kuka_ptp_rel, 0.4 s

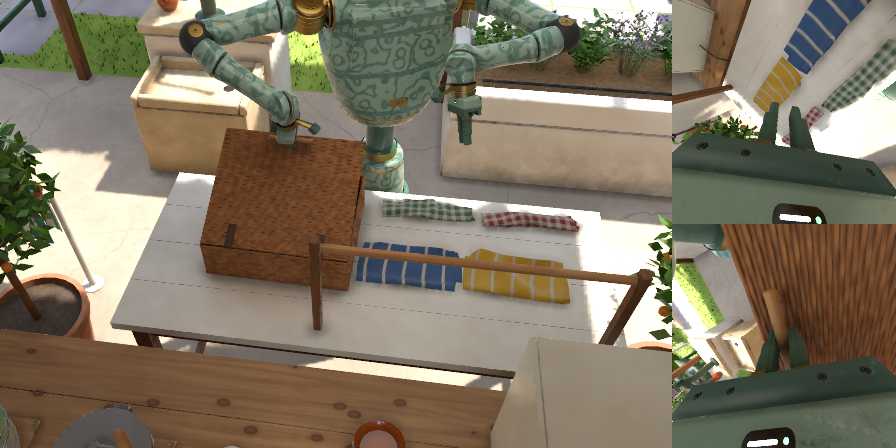R joints 63 89 -96 134 -117 90 130, 159 -334 300, -38 17 -91, 83 -38 -42, 14. L joints 87 32 -96 126 91 -107 39, 399 97 398, 44 0 -90, -90 0 -44, 16. Torso joints 599. Base. Camera 1571 -599 1474, -66 18 -73, 27 96 0

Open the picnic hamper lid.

R: PTP_REL {A1 4.09, A2 1.19, A3 5.40, A4 -0.90, A5 1.75, A6 8.64, A7 -5.18}
R: GRIP(9.5)
